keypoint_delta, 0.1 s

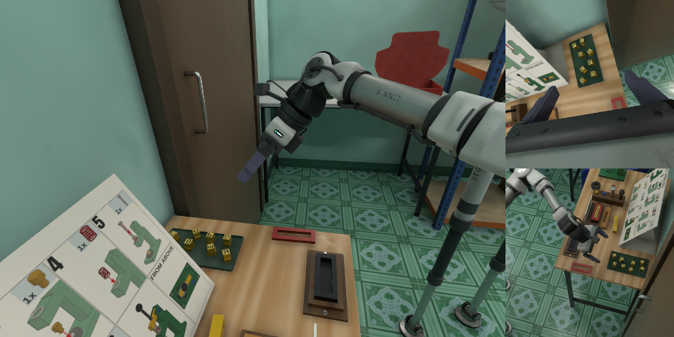R -17 278 494, -62 79 3, 27 17 95, 110. Base. Camera 491, -3 50 87, 100 6 0

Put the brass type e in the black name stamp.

R473526488511502488456469501 B500500500
